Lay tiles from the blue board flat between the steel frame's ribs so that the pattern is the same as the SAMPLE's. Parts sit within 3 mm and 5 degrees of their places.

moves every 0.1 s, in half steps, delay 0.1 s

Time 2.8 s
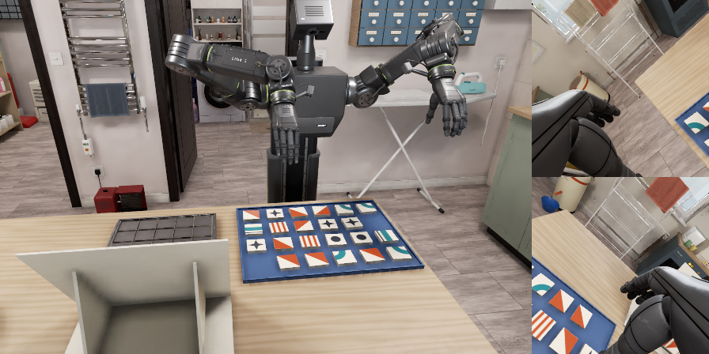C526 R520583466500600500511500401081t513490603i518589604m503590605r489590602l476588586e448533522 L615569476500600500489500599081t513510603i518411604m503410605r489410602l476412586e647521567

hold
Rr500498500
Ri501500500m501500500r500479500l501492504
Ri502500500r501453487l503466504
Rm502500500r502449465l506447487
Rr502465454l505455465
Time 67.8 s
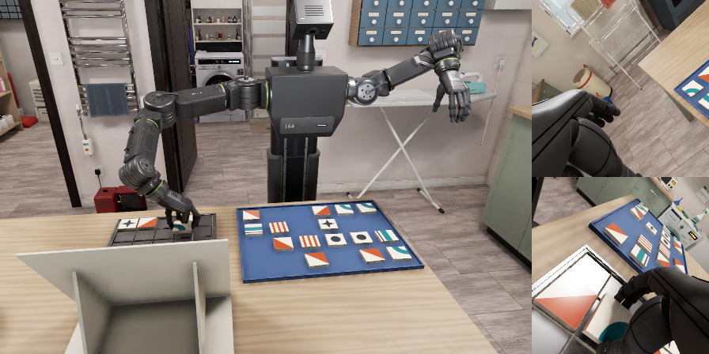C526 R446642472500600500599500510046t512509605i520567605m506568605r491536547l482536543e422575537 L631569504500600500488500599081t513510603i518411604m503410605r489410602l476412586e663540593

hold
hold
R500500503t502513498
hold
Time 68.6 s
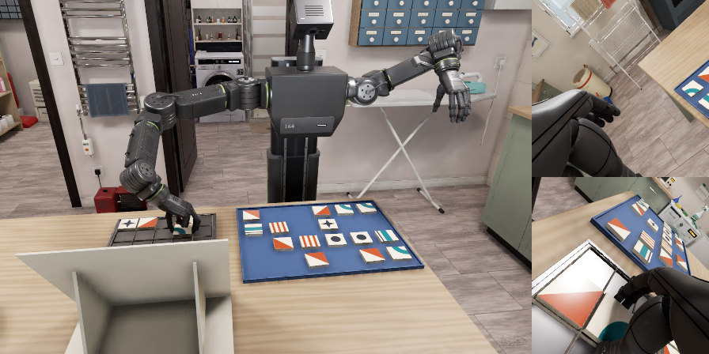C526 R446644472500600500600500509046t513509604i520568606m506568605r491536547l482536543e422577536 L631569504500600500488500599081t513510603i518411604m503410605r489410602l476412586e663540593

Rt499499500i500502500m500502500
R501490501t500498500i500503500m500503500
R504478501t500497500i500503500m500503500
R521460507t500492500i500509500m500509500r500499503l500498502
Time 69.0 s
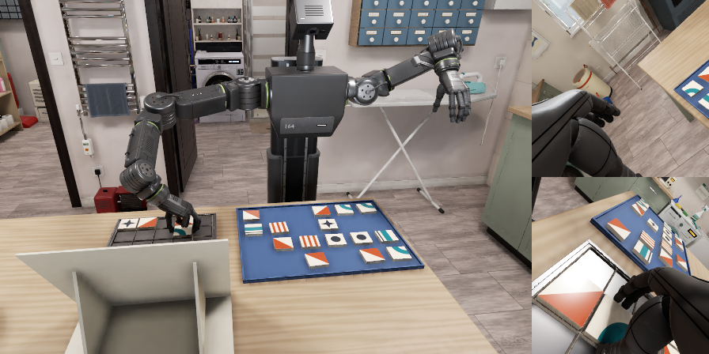C526 R446644472500600500600500509051t512507604i520570606m506570605r491536547l482536543e422577536 L631569504500600500488500599081t513510603i518411604m503410605r489410602l476412586e663540593

R544448513l500499502
R579448522t501495500r500498506l501498505
R608458531r500500504l500499503e492482514
R634472538r500500502e496486504
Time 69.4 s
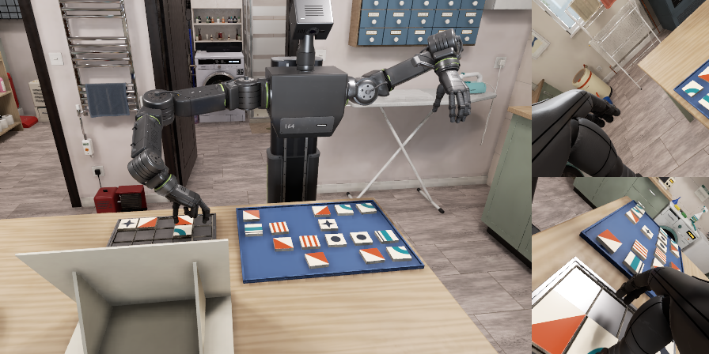C526 R454636474499600500600501509066t512500605i520578606m506578605r491534551l482534546e420575539 L630569504500600500488500599081t513510603i518411604m503410605r489410602l476412586e663540593

R650482542r500500502l500500501e501488493
R660490543500502497500l501500501e511496480
R661492545e517496466
R663496546500502497500m499500500r500500502l500500501e525496455
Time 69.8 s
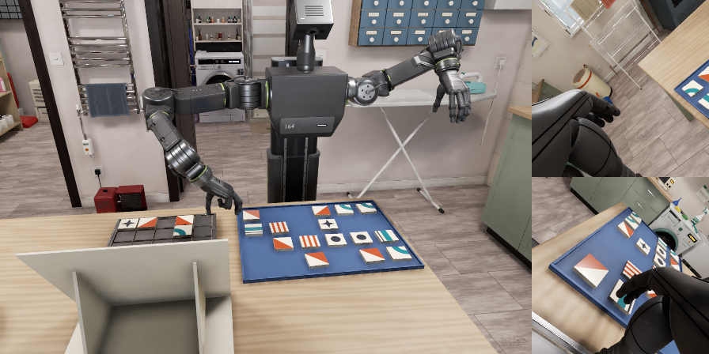C526 R477634480499600500600501509067t513499605i520579606m506579605r492534554l482533548e420573539 L631569504500600500488500599081t513510603i518411604m503410605r489410602l476412586e663540593

R663496546l500500501e537492443
R663498546l500500501e545492432
R663498546l500500501e562488421
R663500546500502497500
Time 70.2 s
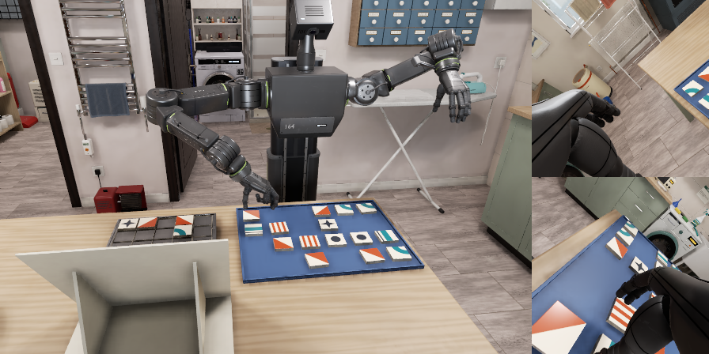C526 R507633488499600500600501508067t513499605i520579606m505579605r492534555l482533549e428571527 L631569504500600500488500599081t513510603i518411604m503410605r489410602l476412586e663540593

R663500546
R663500546
R663502546e618480409
R664504545
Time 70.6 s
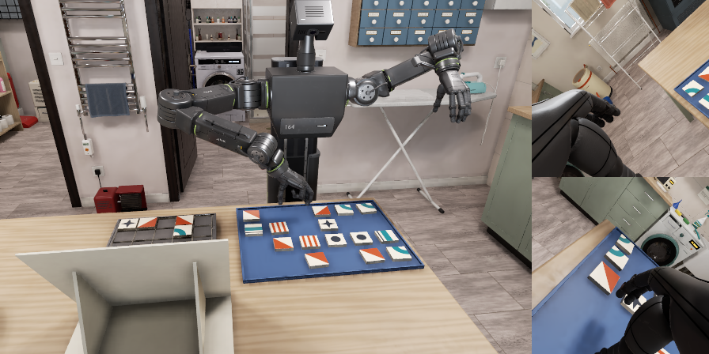C526 R529633494499600500600501507067t513499605i520579606m505579605r492534555l482533550e438569517 L631569504500600500488500599081t513510603i518411604m503410605r489410602l476412586e662540593

R661506545499502499500
R650512542
R633518539e630500451
R606534532
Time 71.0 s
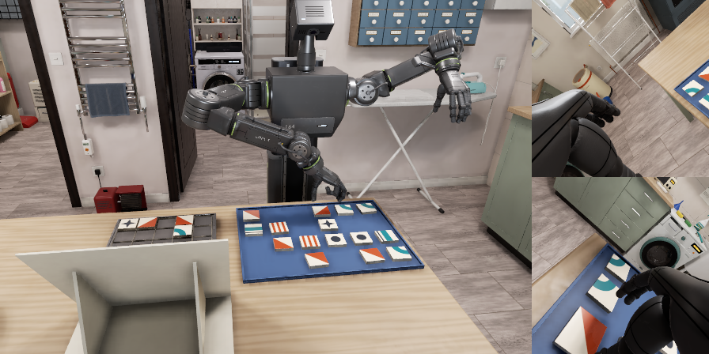C526 R555635500499600500600501507067t513499605i520579606m505579605r492534555l482533550e459566504 L631569504500600500488500599081t513510603i518411604m503410605r489410602l476412586e662540593

R575546524
R544540515
hold
R506508503
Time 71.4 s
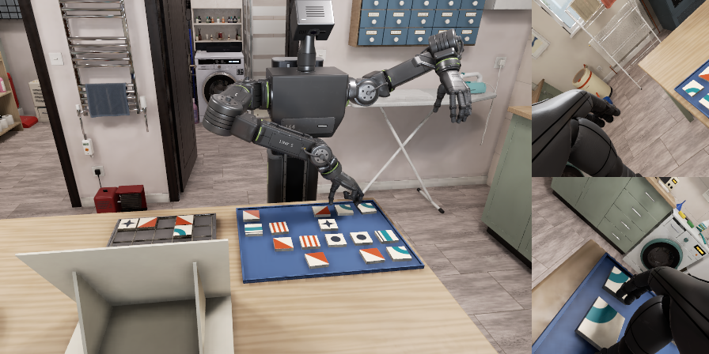C526 R567641504499600500600501506067t513499605i520579606m505579605r492534555l482533550e475570499 L631569504500600500488500599081t513510603i518411604m503410605r489410602l476412586e662540593

hold
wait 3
R496500501
hold
hold
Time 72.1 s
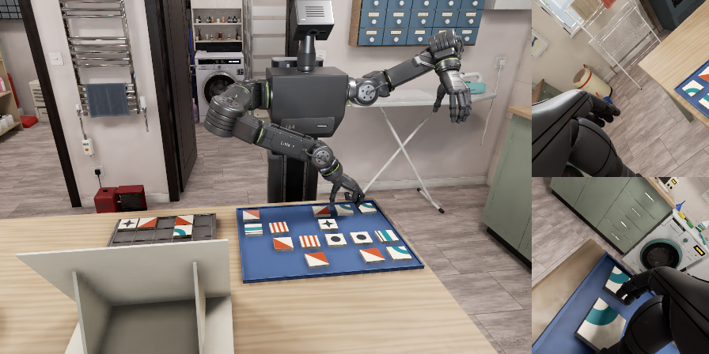C526 R567642504500600500600500506067t513499605i520579606m505579605r492534555l482533550e475570499 L631569504500600500488500599081t513510603i518411604m503410605r489410602l476412586e663540593

hold
hold
R500514503t500506500i500496500m500495500
R500528503t500511500i500490500m500489500
R500532503t500512500i500489500m500489500
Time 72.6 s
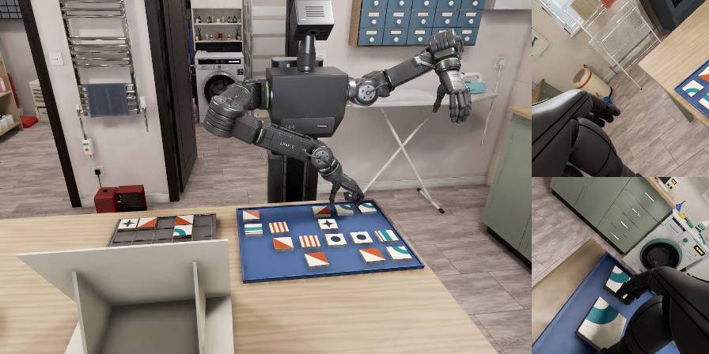C526 R567642504500600500600500506065t513500605i520578606m505578605r492534555l482533550e475570499 L631569504500600500488500599081t513510603i518411604m503410605r489410602l476412586e663540593

R499524501t500502500i499500500m500499500
R499512501t500507500i499498500m500497500r500500499l501500499
Rt500512499i499496500m500495499r500500497l501500498
Rt500513499i500493500m500493499
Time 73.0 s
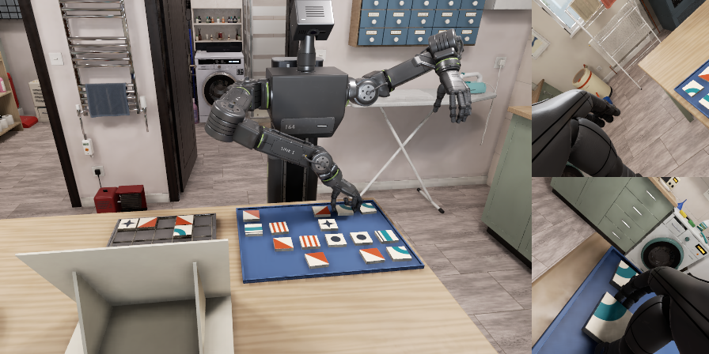C526 R567646504500600500600500506050t513508605i520572606m505571605r492534555l482533549e476573499 L631569504500600500488500599081t513510603i518411604m503410605r489410602l476412586e662540593

Rm500492499l501500498
Rt501511499i500493499r500500498l500500498
R497498503r500500498
R497488503r500500498l500500498
R493472501500502500500i500495500r500500498
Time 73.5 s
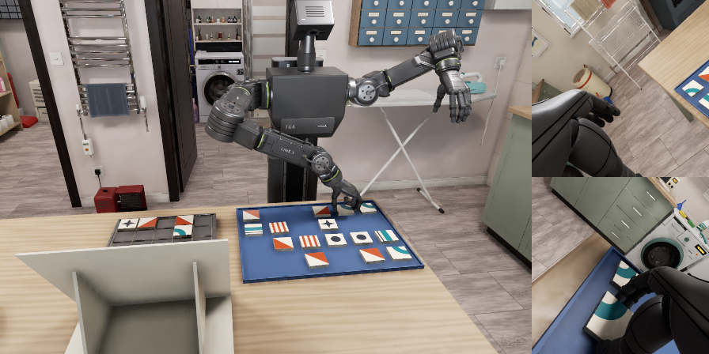C526 R568646504500600500600500506046t513511605i520569605m505569605r492534551l482533546e476573499 L631569504500600500488500599081t513510603i518411604m503410605r489410602l476412586e662540593

R477450497500508500500e475464506
R455436492500516500500r500500498l500501498e448454513
R421440483500526500500e414456524
R388454476500536500500e386468539
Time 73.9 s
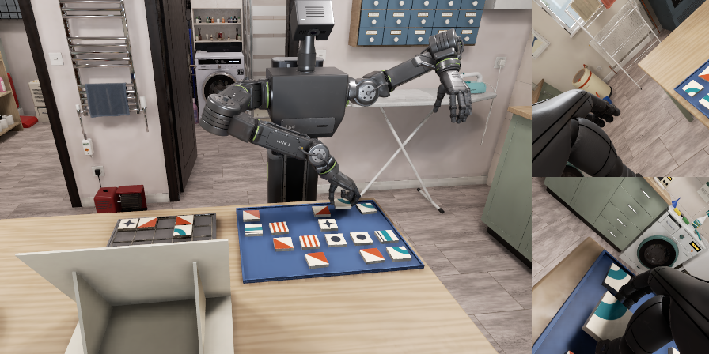C526 R564639503500600500600500501046t513511605i520569606m505569605r492534549l482534544e472569500 L631569504500600500488500599081t513510603i518411604m503410605r489410602l476412586e662540593

R361470469501542501500t500512498r500501499l500501499e364480554
R346482465501544501500e357488570
R339488464501546501500e363496584
R337494465500546503500
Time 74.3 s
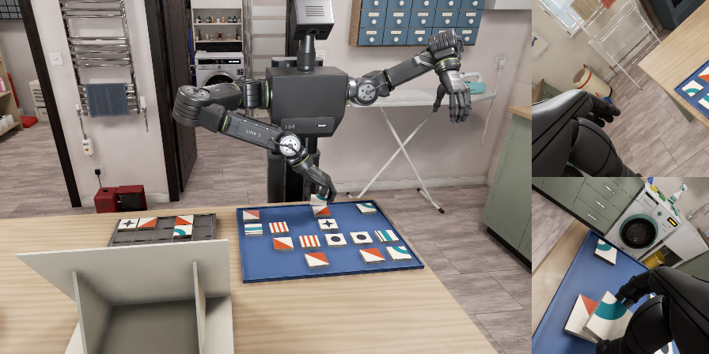C526 R542634498500600500598500479046t513511604i520569606m505569605r492535548l482535543e452565507 L631569504500600500488500599081t513510603i518411604m503410605r489410602l476412586e663540593

R336496464501546504500r500501499
R336498464501546504500
R334498462501546504500
R334500462503546506500e414516618
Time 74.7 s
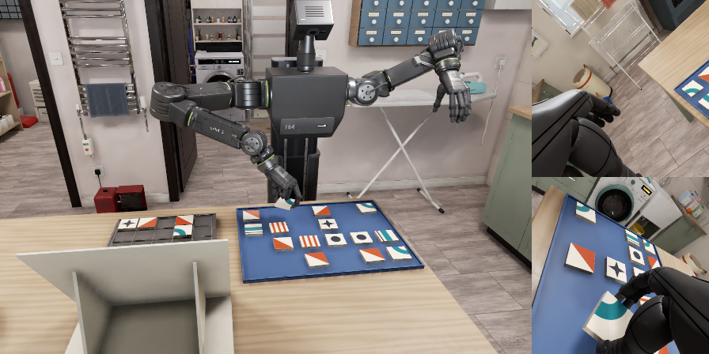C526 R513633491499600501588501452046t513511604i520569606m505569605r492536547l482535543e427567529 L631569504500600500488500599081t513510603i518411604m503410605r489410602l476412586e663541593

R333500464503546506500e431518615
R334498462503546506500
R334500465504546504500
R334500462504546504500
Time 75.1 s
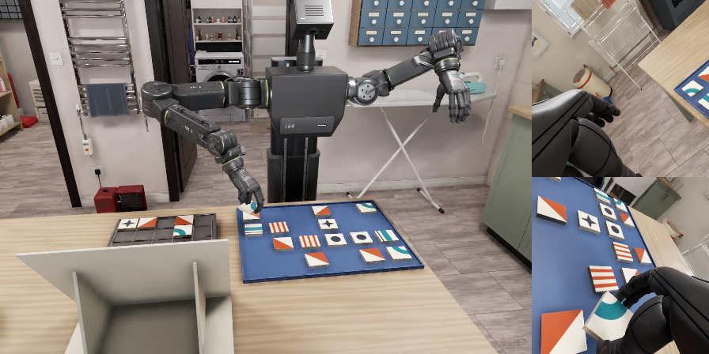C526 R487633484498600503573504431046t513511604i520569606m505569605r492536547l482535543e417570547 L631569504500600500488500599081t513510603i518411604m503410605r489410602l476412586e663540593

R334500462504546504500
R334500462506546506500
R334500462506546506500
R333502464506546506500
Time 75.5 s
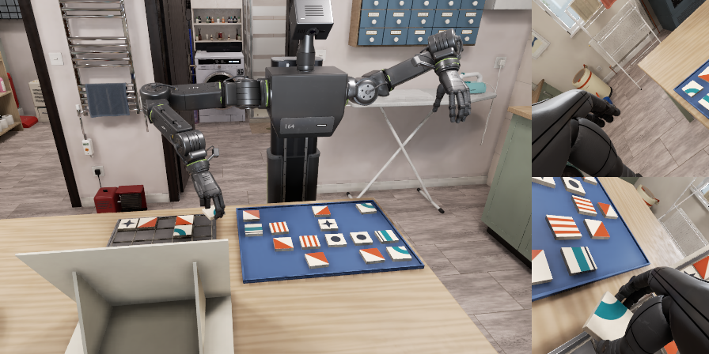C526 R464633479497600506556506417046t513511604i520569606m505569605r492536547l482535543e414573556 L631569504500600500488500599081t513510603i518411604m503410605r489410602l476412586e663540593

R333502461506546506500
R334504462506546506500
R346506465506546506500
R363512471507544504500
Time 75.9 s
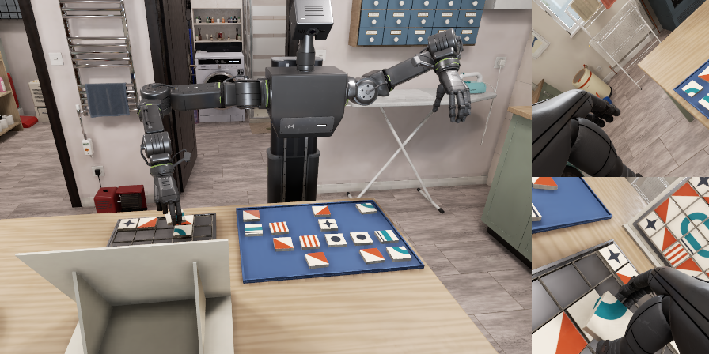C526 R438634472498599510533510406046t513511604i520569606m505569605r492536547l482535543e413574560 L631569504500600500488500599081t513510603i518411604m503410605r489410602l476412586e663540593

R391520476504538504500
R421528483503528503500
R453524490
R477514497500508503500
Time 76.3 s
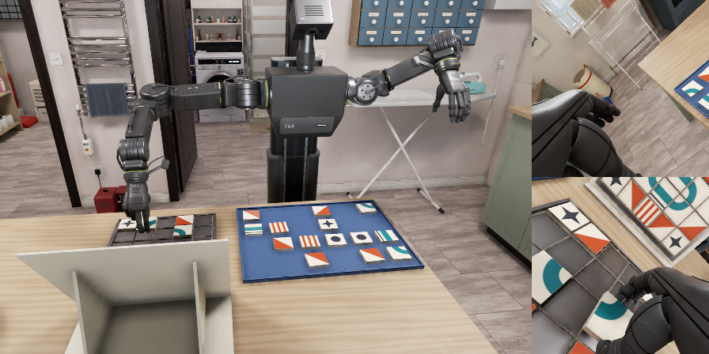C526 R420638468499599514513514402046t513511604i520569606m505569605r492536547l482535543e413573557 L630569504500600500488500599081t513510603i518411604m503410605r489410602l476412586e663540593

hold
hold
hold
hold
hold
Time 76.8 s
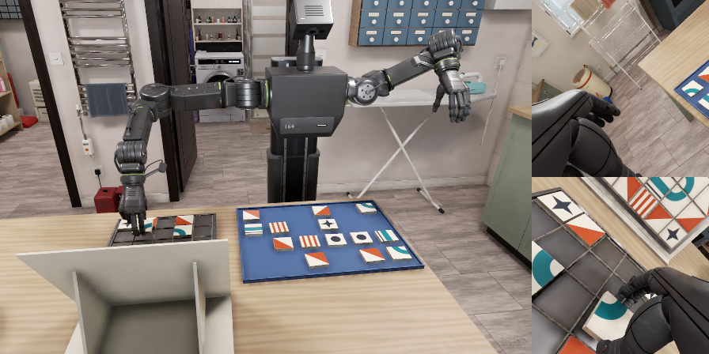C526 R419639468498599514512514402046t513511604i520569606m505569605r492536547l482535543e413573557 L630569504500600500488500599081t513510603i518411604m503410605r489410602l476412586e663540593

R501498501
R504498501
Rt501512499
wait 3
R499510504500498500500
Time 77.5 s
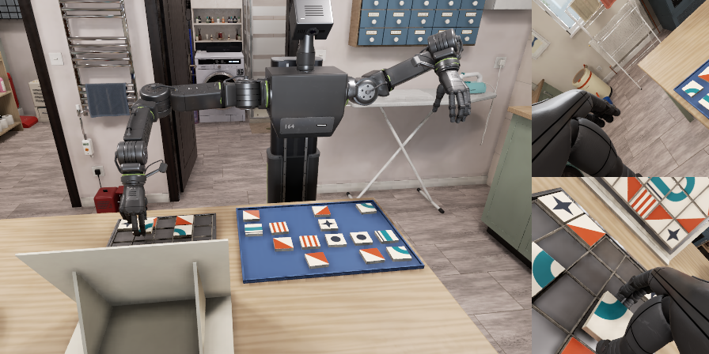C526 R419639468498599514512514402046t513511605i520569606m505569605r492536547l482535543e413573557 L630569504500600500488500599081t513510603i518411604m503410605r489410602l476412586e663540593

R497522506
R497528506
R497522503
R500512503
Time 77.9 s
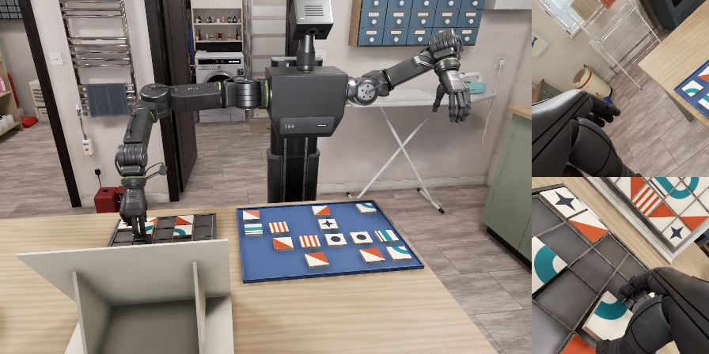C526 R419642468498599514513514402046t513511605i520569606m505569605r492536547l482535543e414574556 L631569504500600500488500599081t513510603i518411604m503410605r489410602l476412586e663540593

R501504501
hold
hold
hold
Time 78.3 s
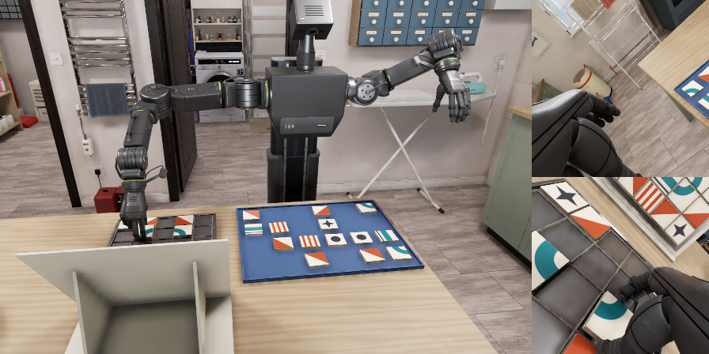C526 R419643468498599514513514402046t513511605i520569606m505569605r492536547l482535543e414574556 L631569504500600500488500599081t513510603i518411604m503410605r489410602l476412586e663540593

R500500503t500506500i499497500m500496500
R500502503t500499500i500499500m500499500
Ri500501500m500501500
R500500503t500499500i500502500m500502500
R500490503t500499500i500503500m500503500
R503478503t500498500i500503500m500503500
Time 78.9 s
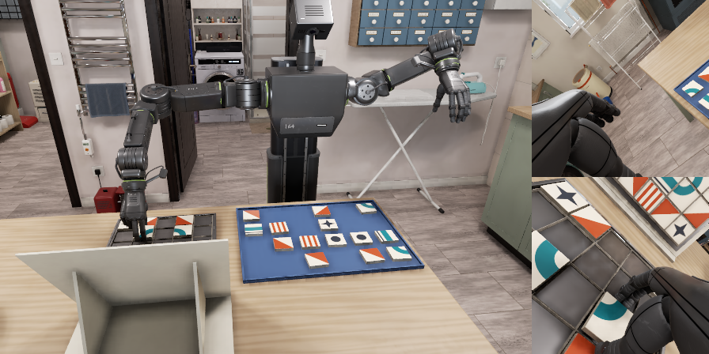C526 R419644468498599513513514402049t513509605i520571606m505570605r492536547l482535543e414574556 L631569504500600500488500599081t513510603i518411604m503410605r489410602l476412586e663540593

R521460504t500491500i500509500m500509500r500500502l500500502
R545450505497498500500t500491500i500507500m500507500r500499503l500499503
R581452510493498499500r500497504l501497504
R610462514492498497500r500499505l501498504
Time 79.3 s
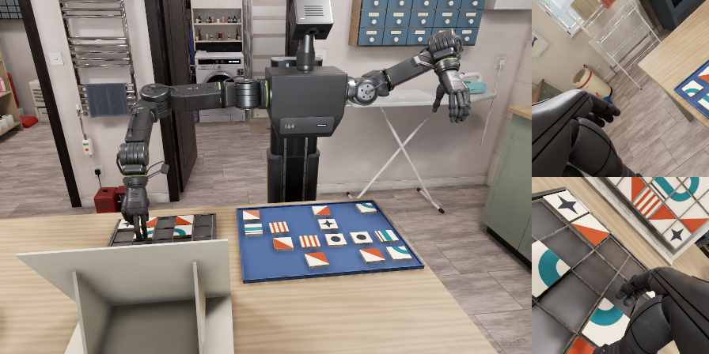C526 R421639469498599513513513402063t513502605i520578606m505578606r492535549l482535544e413574558 L630569504500600500488500599081t513510603i518411604m503410605r489410602l476412586e663540593

R636474516490500499500l500500503
R651484518490498499500l500500502
R660490518490498499500r500500502
R663494518492498497500l500500501
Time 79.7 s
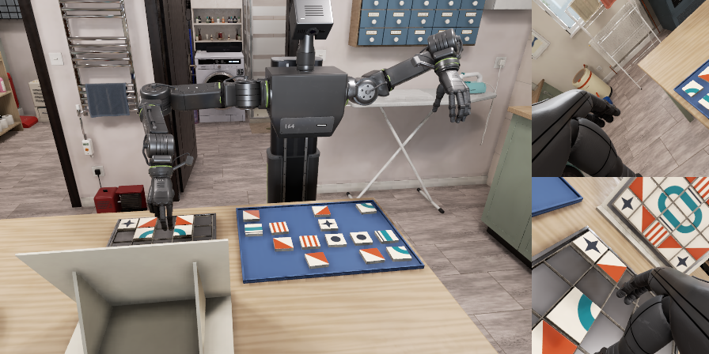C526 R444634471498600508514508401067t513499605i520579606m505579605r492534554l482533549e413573558 L631569504500600500488500599081t513510603i518411604m503410605r489410602l476412586e663540593

R664496519493498496500l500500501
R663498521493500496500r500500501e525488421 Le500500500
R664498519494498497500
R661500519494498497500
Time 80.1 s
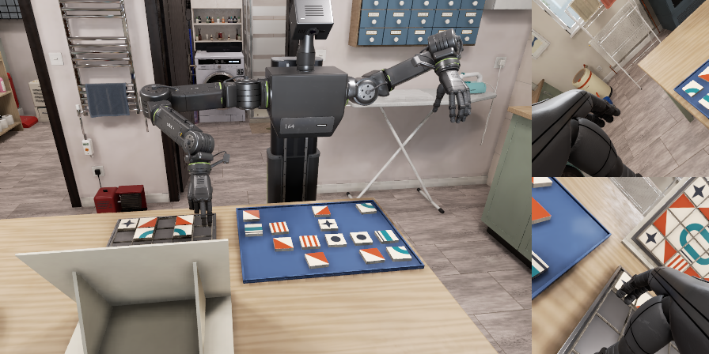C526 R467633473499600504514504401067t513499605i520579606m505579605r492534555l482533550e415573550 L631569504500600500488500599081t513510603i518411604m503410605r489410602l476412586e663540593

R661502519496498499500
R660506518e573494378
R651512518497500497500e584496381
R633518516
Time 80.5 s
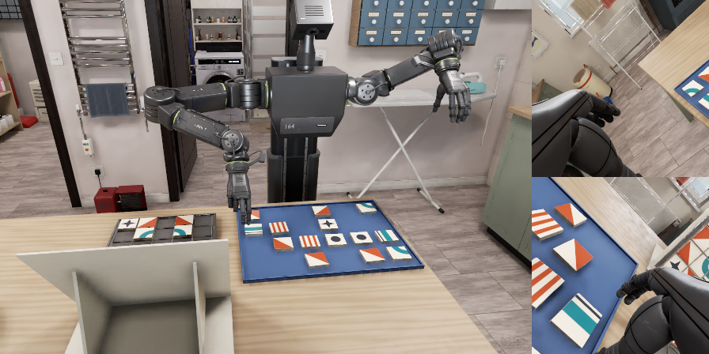C526 R496634476499600501515501401067t513499605i520579606m505579605r492534555l482533550e428571527 L631569504500600500488500599081t513510603i518411604m503410605r489410602l476412586e663540593

R605534514
R575544510499498499500
R544538507
R520522506
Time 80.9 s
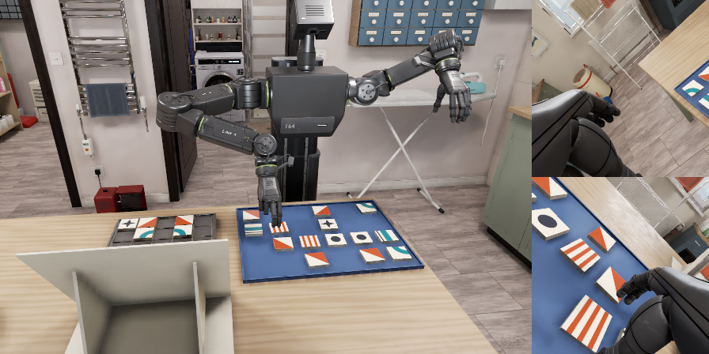C526 R512639478500600500515501401067t513499605i520579606m505579605r492534555l482533550e437573517 L631569504500600500488500599081t513510603i518411604m503410605r489410602l476412586e663540593

hold
hold
hold
hold
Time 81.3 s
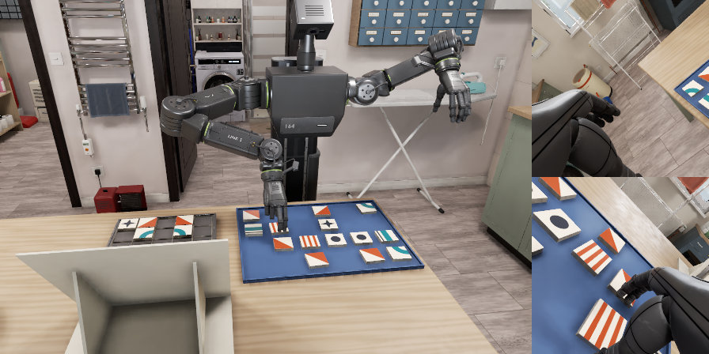C526 R515641478500600500516500401067t513499605i520579606m505579605r492534555l482533550e439574515 L631569504500600500488500599081t513510603i518411604m503410605r489410602l476412586e663540593

hold
hold
R496500501
hold
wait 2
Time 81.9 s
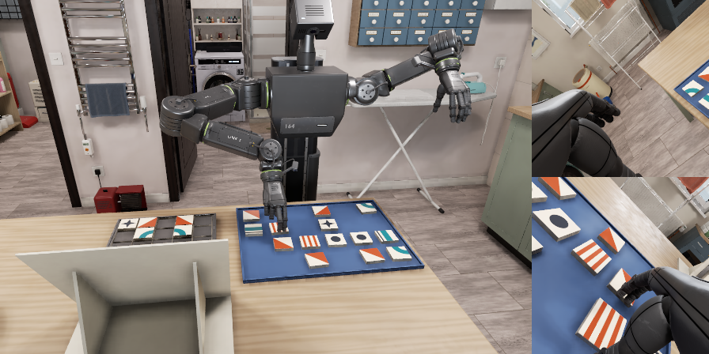C526 R514642478500600500516500401067t513499605i520579606m505579605r492534555l482533550e439575516 L631569504500600500488500599081t513510603i518411604m503410605r489410602l476412586e663540593

hold
R499514501t500505500i500496500m500495500
R497528500t500510500i500490500m500489500
R497532500t499511500i500490500m500489500
R499524501t499509500i500491500m500495500
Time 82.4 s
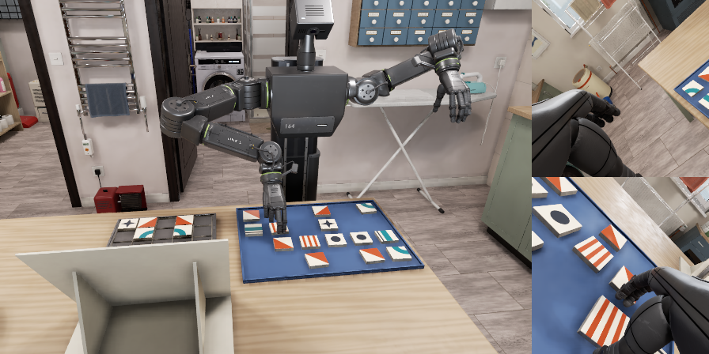C526 R514645478500600500516500401051t513507605i520571606m505570606r492534555l482533550e439576516 L631569504500600500488500599081t513510603i518411604m503410605r489410602l476412586e663540593

Rt500503500i500496500m500497500
Rt500501500i500500499
Rt501505500i500499500m500495499r500500499l500500499
Rt501511499i500496500m500494499r500500497l501500498
Rm500494499
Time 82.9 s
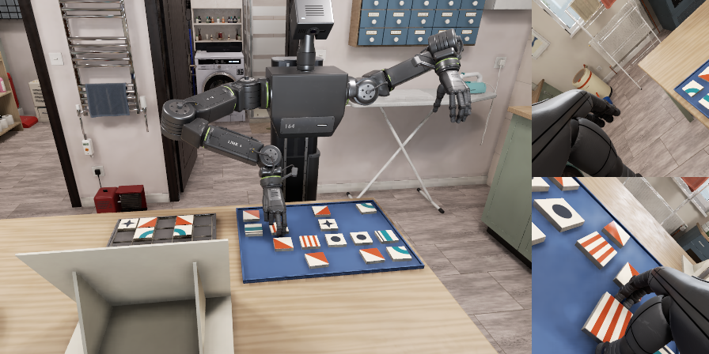C526 R514646478500600500516500401047t513509605i520569605m505569605r492534555l482533549e440577515 L631569504500600500488500599081t513510603i518411604m503410605r489410602l476412586e663540593

R499498501t501512499i500494500m500492499l501501498
R499486501t501512499i499493499r500500498l501500498
R496472501m500491499r500500498
R479450501r500500498l500500498e482470516
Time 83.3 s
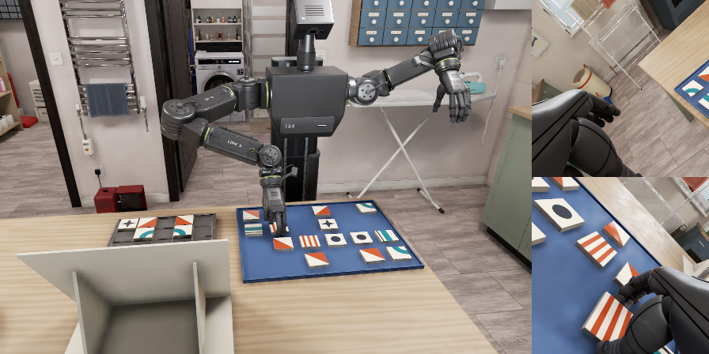C526 R514646478500600500516500401046t513510605i520568606m505568605r492534552l483533547e440577516 L631569504500600500488500599081t513510603i518411604m503410605r489410602l476412586e663540593

R456438504
R419440507500502500500m500493498r500500498l500500498
R388454510
R361470512
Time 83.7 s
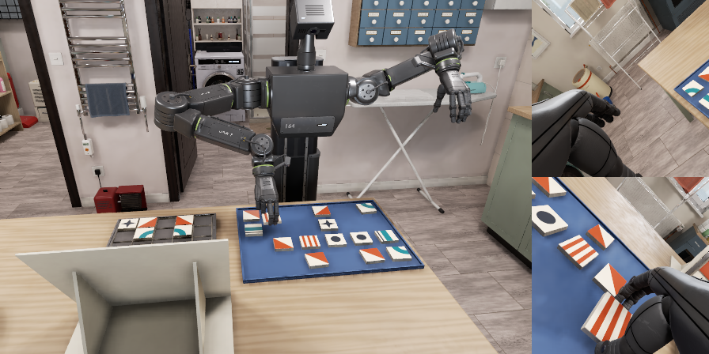C526 R506637478500600500515500401046t513509605i519568605m505567605r492534550l483533545e434572520 L631569504500600500488500599081t513510603i518411604m503410605r489410602l476412586e663540593

R346480513500502500500t500513499i500495500r499501498l500501499
R339488515
R337492513
R336496512
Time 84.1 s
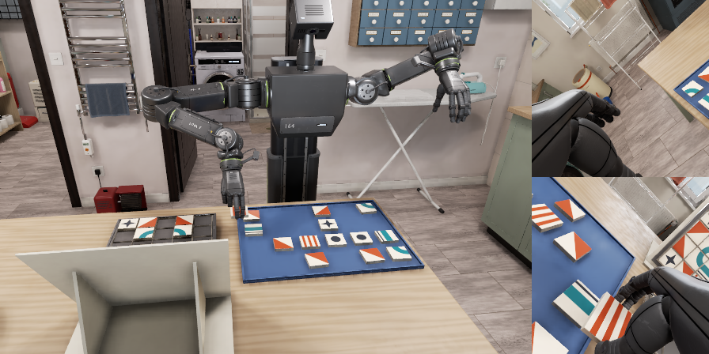C526 R482634480501600500515500401046t513509605i520568606m505567605r491534548l482534544e419572542 L631569504500600500488500599081t513510603i518411604m503410605r489410602l476412586e663540593

R336500512500502500500
R335502513499504501500e481518622
R336504515e491520603
R349506513e495516585
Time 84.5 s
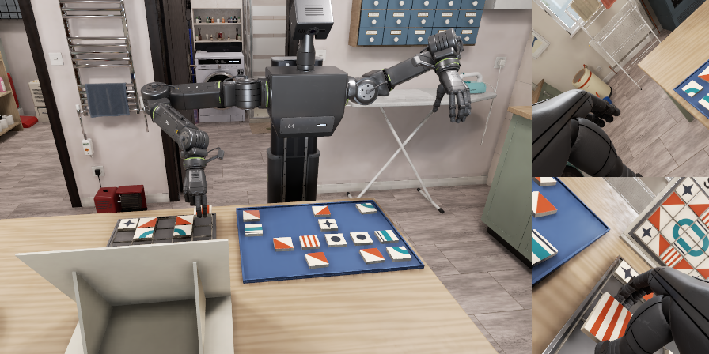C526 R452634482500600500513500401046t513509605i520568606m505567605r491535548l482534543e412575569 L631569504500600500488500599081t513510603i518411604m503410605r489410602l476412586e663540593

R366510513500502500500e499512564
R394522510e500506537
R424532509501502501500e500504520
R456526504
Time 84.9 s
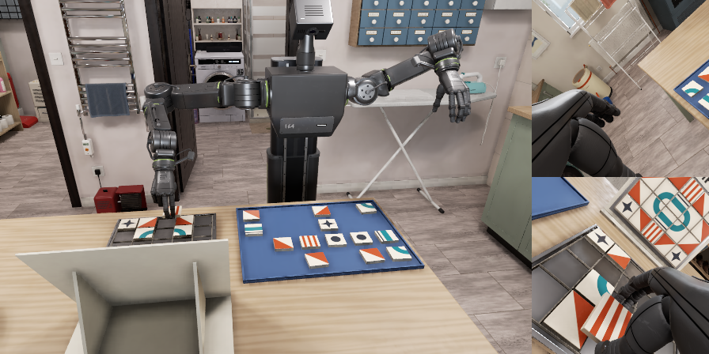C526 R435636483501600500513500401046t513509605i520568606m505567605r491535548l482534543e411576576 L630569504500600500488500599081t513510603i518411604m503410605r489410602l476412586e663540593

hold
hold
R500500503
R500498503499500501500
Rt499513498m500493499r500501499l500501499
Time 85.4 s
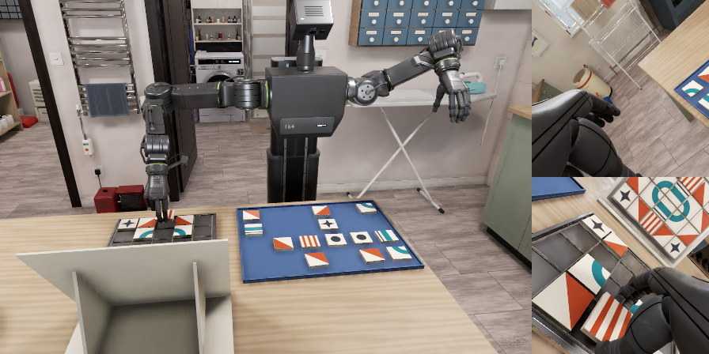C526 R431639483500600500512500401046t513509605i520568606m505567605r491535548l482534543e411577577 L631569504500600500488500599081t513510603i518411604m503410605r489410602l476412586e663540593

hold
hold
hold
hold
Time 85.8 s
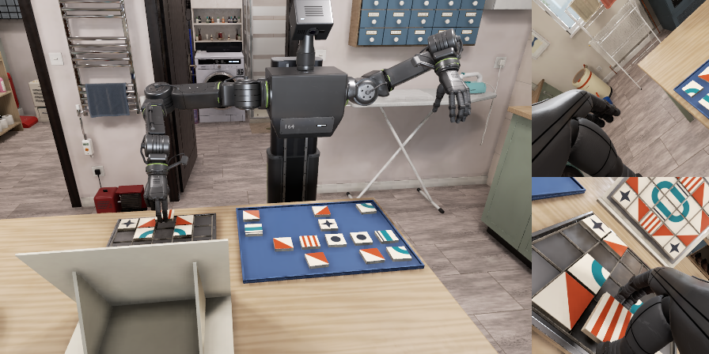C526 R430639483500600500512500401046t512510604i520568606m505568606r491535547l482535543e411577577 L631569504500600500488500599081t513510603i518411604m503410605r489410602l476412586e662540593

R503498503
hold
R504498501
hold
hold
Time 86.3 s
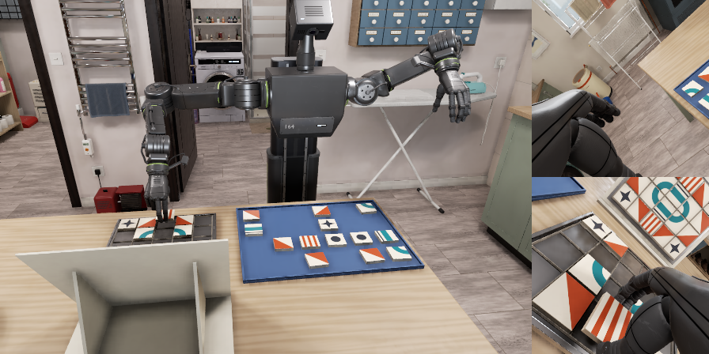C526 R431639483500600500512500401046t512510604i520568606m505568606r491535547l482535543e411577577 L631569504500600500488500599081t513510603i518411604m503410605r489410602l476412586e662540593

Rt502513499r500501500
R500498503
R500506503
R500520503500502500500
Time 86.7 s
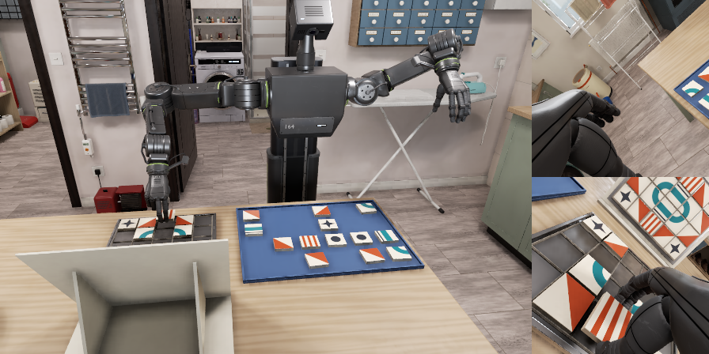C526 R431639483500600500512500401046t513509604i520568606m505567606r492536547l482535543e411577577 L631569504500600500488500599081t513510603i518411604m503410605r489410602l476412586e663540593

R499528501
R499526501
R499516501
hold
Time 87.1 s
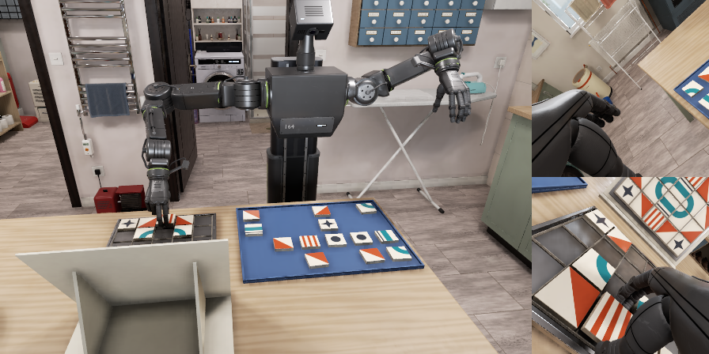C526 R431643483500600500511500401046t513509604i520568606m505567606r492536547l482535543e411576576 L631569504500600500488500599081t513510603i518411604m503410605r489410602l476412586e662540593

hold
hold
R501500501t500510499i500496499m500494499
Rt500503500i500499500m500498500
Rt500499500i500501500m500501500
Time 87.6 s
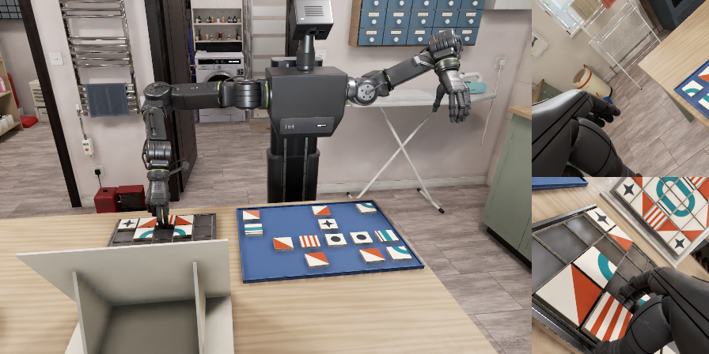C526 R431644483500600500511500401046t513509604i520568606m505567606r492536547l482535543e411576575 L631569504500600500488500599081t513510603i518411604m503410605r489410602l476412586e663540593

R500498503t500499500i500501500m500501500
R500490503t500498500i500502500m500502500
R504478501t500498500i500503500m500502500
R521460493t500495500i500506500m500506500r500499501l500499501
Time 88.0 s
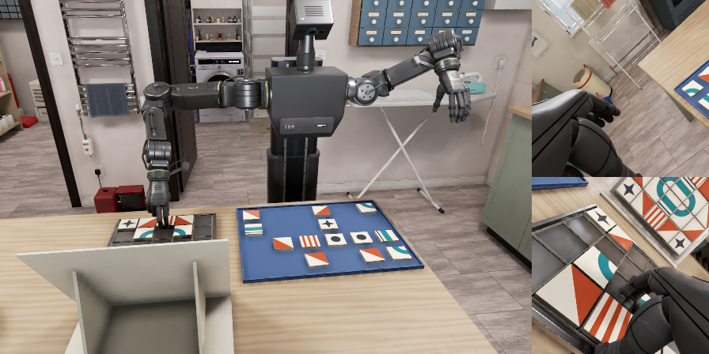C526 R431643483500600500511500401050t513507605i520570605m506569606r492536547l482535543e411576576 L631569504500600500488500599081t513510603i518411604m503410605r489410602l476412586e663540593

R544448481500502500500t500492500i500509500m500510500r500500503
R578450464r500499503l500499503
R607460454r500498504l500499503
R631474456500502500500r500498505l501499505
